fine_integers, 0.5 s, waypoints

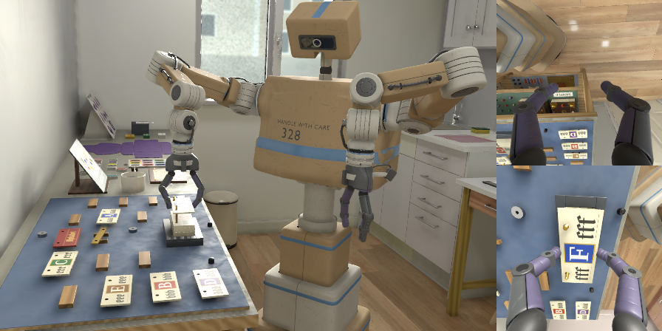R 377 -260 106, 0 0 -100, -71 70 0, 53, tips 0 -36 146, 0 34 146. L 388 247 150, 0 0 -100, 71 71 0, 68, tips 0 43 146, 0 -42 147. Base. Camera 1376 566 518, -83 -51 -22, -53 85 3
37740,-25982,10582,12143,-28923,1,5333,0,-3607,14598,0,3385,14628,38769,24708,15040,-12006,-29028,-21,6778,0,4284,14626,0,-4153,14653,0,0,0

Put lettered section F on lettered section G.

37712,-26095,7293,12141,-28925,10,3855,0,-3407,14598,0,3086,14628,38769,24713,15035,-12007,-29025,-30,6786,0,4325,14618,0,-4268,14656,8,2,-2
